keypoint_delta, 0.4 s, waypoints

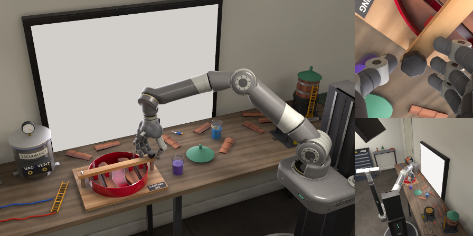R -113 1110 1552, 0 100 0, -85 -1 53, 47, tips 0 -36 176, 30 34 178, 0 34 179, -30 34 178. Base. Camera 1226, 0 51 86, 100 -1 0

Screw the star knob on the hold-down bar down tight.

R500500500512499554488499445t500499500i500499500m500500500r500500500 B500500500
